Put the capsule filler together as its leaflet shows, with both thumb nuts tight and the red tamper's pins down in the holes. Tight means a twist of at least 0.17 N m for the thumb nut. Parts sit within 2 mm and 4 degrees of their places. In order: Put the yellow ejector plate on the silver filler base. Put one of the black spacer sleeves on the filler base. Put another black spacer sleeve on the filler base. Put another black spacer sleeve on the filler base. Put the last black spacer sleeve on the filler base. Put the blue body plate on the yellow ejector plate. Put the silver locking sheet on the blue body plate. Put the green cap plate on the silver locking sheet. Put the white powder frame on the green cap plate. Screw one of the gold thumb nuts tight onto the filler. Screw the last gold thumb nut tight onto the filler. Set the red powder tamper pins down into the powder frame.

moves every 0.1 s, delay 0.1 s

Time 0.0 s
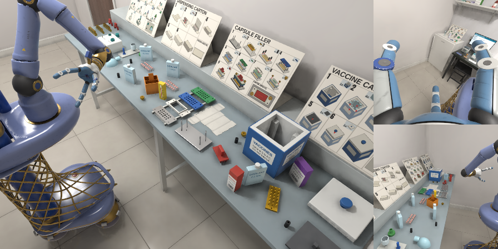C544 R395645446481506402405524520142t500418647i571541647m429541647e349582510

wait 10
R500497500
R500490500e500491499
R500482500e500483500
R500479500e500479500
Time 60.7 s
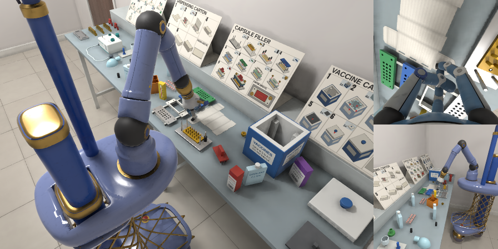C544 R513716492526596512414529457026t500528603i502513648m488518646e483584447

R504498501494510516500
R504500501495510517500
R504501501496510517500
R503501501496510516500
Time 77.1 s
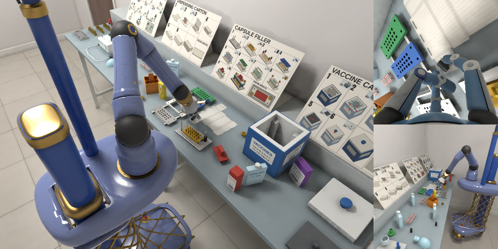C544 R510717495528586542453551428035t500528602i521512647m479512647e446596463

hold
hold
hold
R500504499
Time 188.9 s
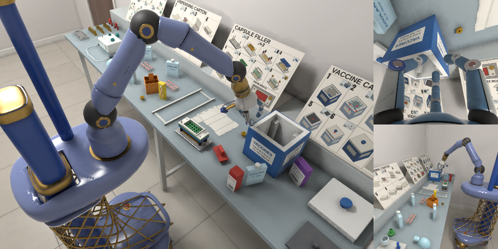C544 R567677446533594508518486597038t500473647i523513646m477513646e475581436

R506501536495491516500
R504507535495491515500
R503523528495492514500
R504539518496492512500
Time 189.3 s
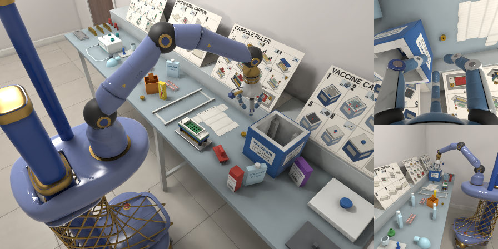C544 R568679461509600503507497600038t500473647i523513646m477514646e487596444

R504550509498494507500
R502553503
R501548500
R501542499
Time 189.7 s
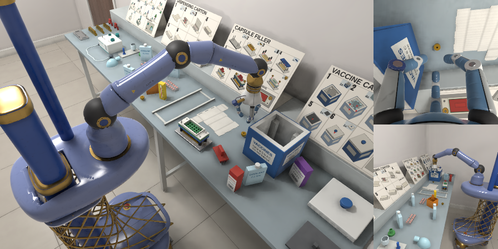C544 R569701464500600500500500600038t500473647i523513646m477514646e495610447

R501534499e505515505
R500524500
R500513500
R500505500
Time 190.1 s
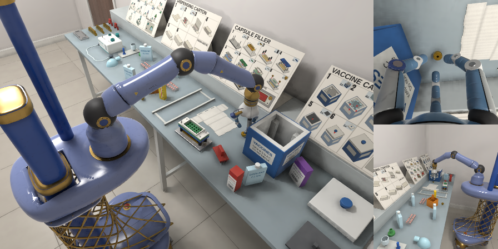C544 R569714464500600500500500600038t500473647i523513646m477514646e497615448

hold
hold
hold
R500506503
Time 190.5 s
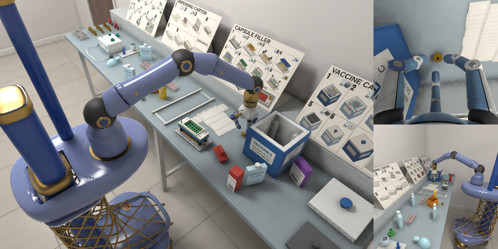C544 R569715464500600500501500600038t500473647i523513646m477514646e497615448

R500513505
R501517504
R500518502
R500513500
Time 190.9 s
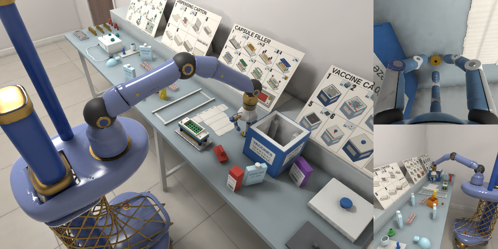C544 R569722466500600500501500600038t500473647i523513646m477514646e498620449

R500507500
R500503500
hold
hold
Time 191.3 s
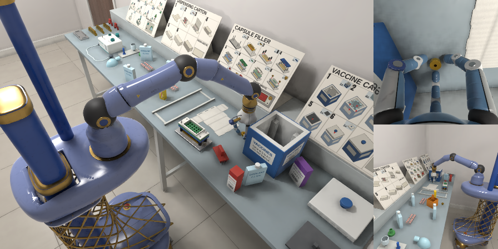C544 R569724466500600500501500600038t500473647i523513646m477514646e499621449

hold
Rt500506499i496498500m504498500
Rt500512499i491495500m509495500
Rt500511500i490495500m510494500
Rt500503499i495497498m505497498
Rt500508496i488493494m511493494
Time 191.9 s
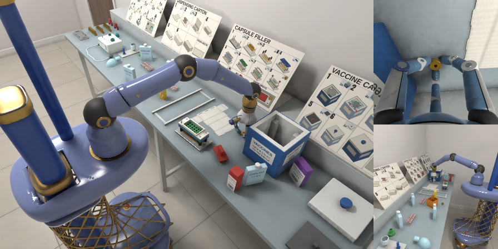C544 R569724466500600500501500600021t500483647i517510647m483510647e499621449

Rt500514492i482490489m517490489
hold
Rt500514493i483490490m517491490
hold
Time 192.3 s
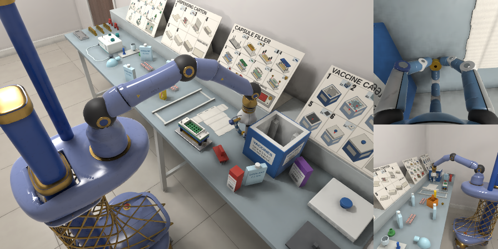C544 R569724466500600500501500600018t500483645i515509645m485509645e499621449

Rt500514493i483489490m517490490
hold
R500492500t500515493i482488489m518489490
R499478499501499499500
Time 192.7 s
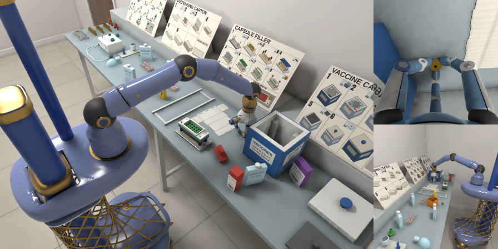C544 R569724466500600500501500600018t500483645i515509645m485509645e498620449

R496465499502498496500
R491456500503497491500
R485456501504496486500
R480462502505496484500
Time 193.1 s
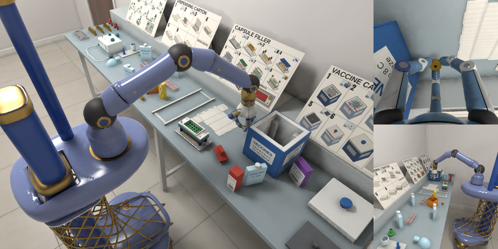C544 R567708466511599504497496600018t500483646i515508645m485509645e489600447

R474468502506496484500
R469474502506495484500
R462479503505495485500
R454483504504494487500
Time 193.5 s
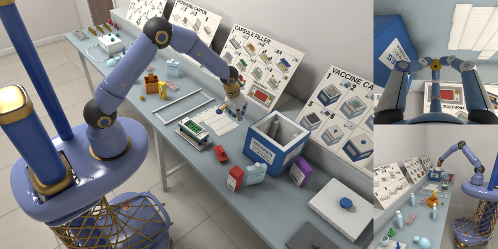C544 R555694467535593515488489599018t500483646i515508645m485509645e472580440

R449488504502494492500
R448494504500494500500
R449498506497493507500
R453500506494493513500
